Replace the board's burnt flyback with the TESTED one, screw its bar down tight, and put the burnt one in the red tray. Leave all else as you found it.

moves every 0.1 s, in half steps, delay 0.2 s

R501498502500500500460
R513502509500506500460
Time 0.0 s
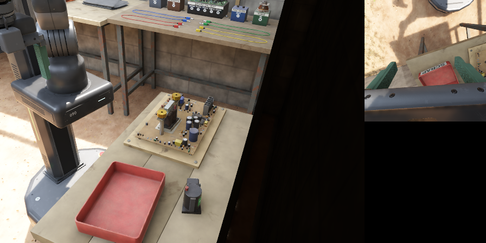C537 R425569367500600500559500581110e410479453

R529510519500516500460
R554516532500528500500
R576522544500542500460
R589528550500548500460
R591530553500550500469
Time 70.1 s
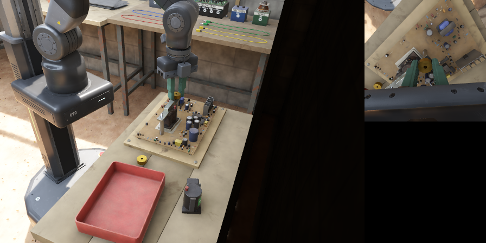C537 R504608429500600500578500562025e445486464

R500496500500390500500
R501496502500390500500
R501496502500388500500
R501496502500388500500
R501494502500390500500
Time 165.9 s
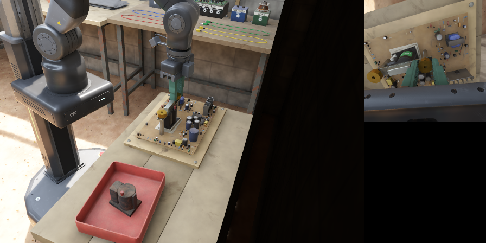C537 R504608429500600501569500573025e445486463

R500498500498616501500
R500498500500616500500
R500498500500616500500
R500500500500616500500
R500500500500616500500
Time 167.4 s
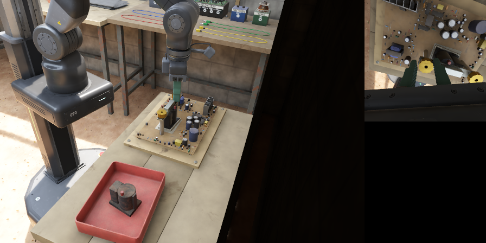C537 R504608429500600500501500400030e445486464

R498498501500408500500
R498498501500388500500
R498498501500384500500
R498500501500384500500
R497500499500384500500
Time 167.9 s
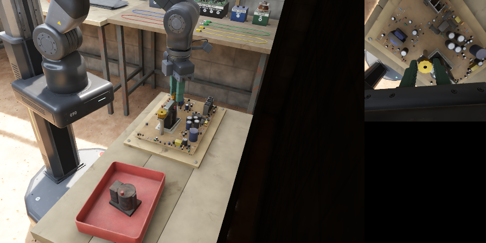C537 R504608429500600500555500416030e446486463

R497498499500384500500
R498498501502384499500
R498498501502384499500
R497500499500384500500
R497498499500384500500
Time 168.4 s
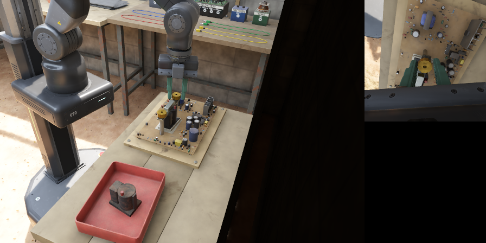C537 R504608429500600500599500510030e446486464

R498498501500386500500
R498498501500386500500
R498500501500384500500
R498500501500384500500
R498498501500384500500
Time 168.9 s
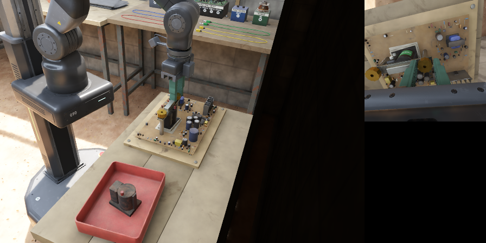C537 R504608429499600500528500596030e446487464

R497498499500384500500
R497498499500384500500
R498500501500384500500
R500500500500384500500
R500498500500384500500
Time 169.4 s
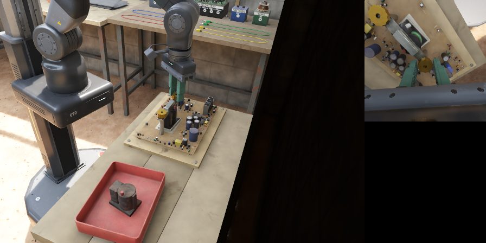C537 R504608429499600500435500576030e446486464

R497498499500384500500
R498498501502384499500
R498498501502384499500
R498498501500384500500
R497500499499394498500
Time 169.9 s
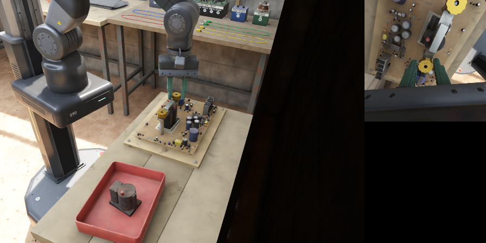C537 R504608429500600500405500468030e446486464

R497500499500434500500
R497498499500476500500
R498498501
hold
R498500501500500500491
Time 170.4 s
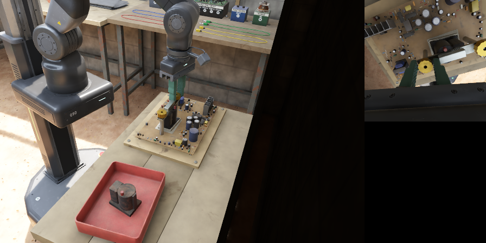C537 R504608429500600500442500418030e446486464

hold
hold
hold
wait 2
R498498501502508499495
R498498501502548499500
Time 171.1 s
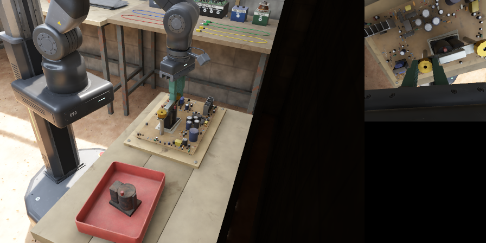C537 R504608429500600500442500418025e446486464

R498498501500592500500
R498498501499612498500
R499498503499616498500
R499498503500616500500
R499498503500616500500
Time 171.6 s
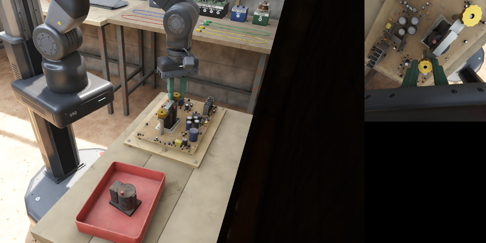C537 R504608429500600500404500472025e446486464

R499498503500616500500
R499498503500616500500
R499498503500616500500
R501498502500616500500
R501498502500616500500
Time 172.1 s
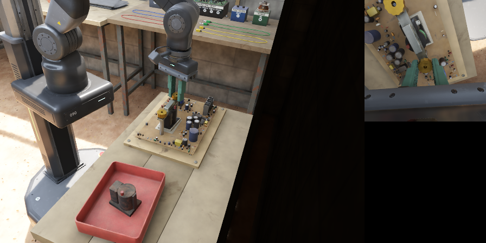C537 R504608429499600500431500572025e446487464

R501498502499616498500
R501498502499616498500
R501498502500616500500
R501498502500616500500
R501498502500614500500
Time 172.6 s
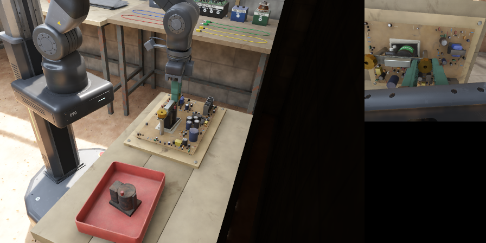C537 R504608429499600500542500591025e446487463

R500498500499616498500
R500498500500616500500
R500498500500616500500
R500498500500616500500
R500498500498616501500
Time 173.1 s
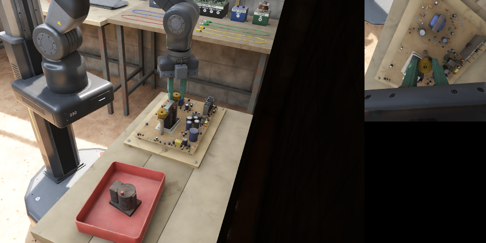C537 R504608429500600501599500516025e446487463

R500498500498616501500
R500498500500616500500
R500498500499616498500
R498498501499616498500
R498498501500608500510
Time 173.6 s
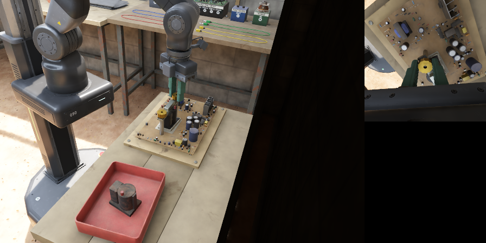C537 R504608429500600500560500420025e446487463

R498498501500568500505
hold
hold
hold
hold
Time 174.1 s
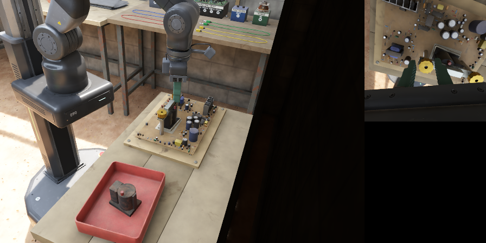C537 R504608429500600501501501400035e446487463

R498500501500492500500
R498500501500452500500
R498500501499408498500
R497498499499388498500
R497498499500384500500
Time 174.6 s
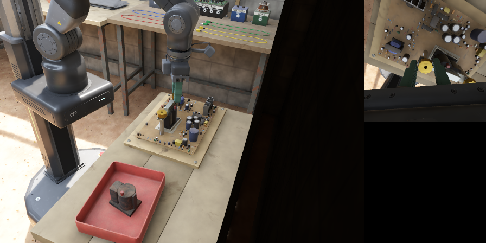C537 R504609429500600500526500403030e446487463

R498498501500384500500
R498500501500384500500
R498498501500384500500
R498498501500386500500
R497498499500386500500
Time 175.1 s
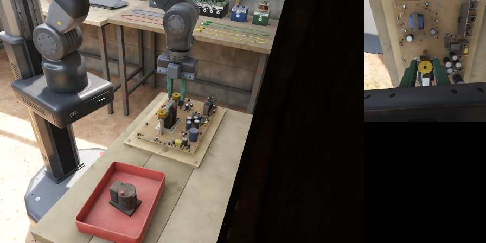C537 R504609429500600500597500478030e446486464

R497500499500384500500
R498500501500384500500
R498498501500384500500
R498498501500384500500
R497498499500384500500
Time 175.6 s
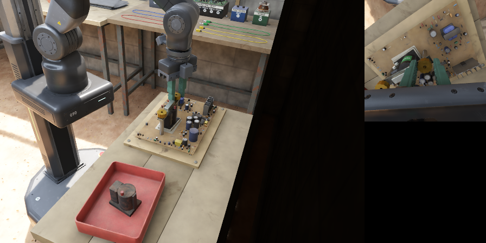C537 R504609429500600500557500582030e446487463

R497500499500384500500
R500498500500384500500
R500498500500384500500
R498498501499384498500
R497500499499384498500
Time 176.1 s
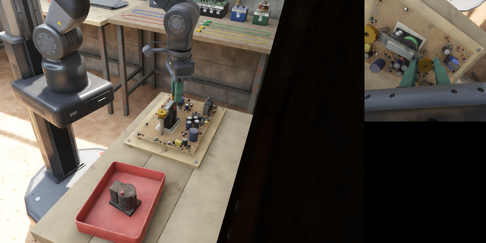C537 R504608429500600500463500593030e446487463

R498500501500384500500
R498500501500386500500
R498498501500386500500
R497498499500384500500
R497498499500384500500
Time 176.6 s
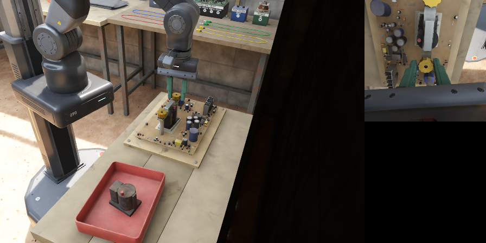C537 R504609429500600500401500511030e446487463

R498498501500384500500
R498498501500392500500
R498498501499432498500
hold
R498500501500496500500
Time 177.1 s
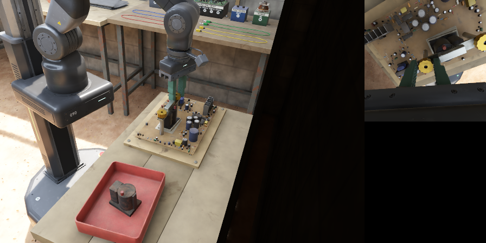C537 R504608429500600500439500421030e446487464

hold
hold
R497498499500500500470
hold
hold
hold
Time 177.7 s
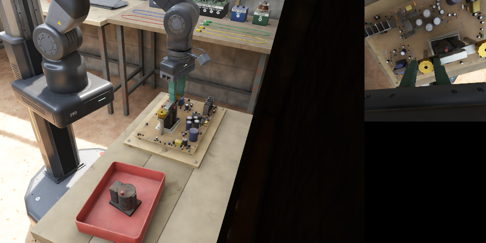C537 R504609429500600500443500418029e446487464

R498498501502508499500
R498498501502550499500
R498498501499592498500
R498498501499612498500
R498498501500616500500
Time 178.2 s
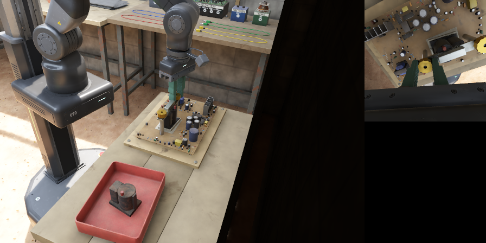C537 R504609429500600500431500428025e446487463

R498498501500616500500
R498498501500614500500
R498498501499614498500
R498498501499616498500
R498498501500616500500
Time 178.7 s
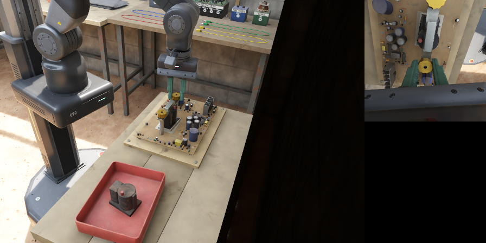C537 R504609429500600500403500526025e446487463

R500498500500616500500
R500498500499616498500
R500498500499616498500
R500498500500616500500
R500498500500616500500
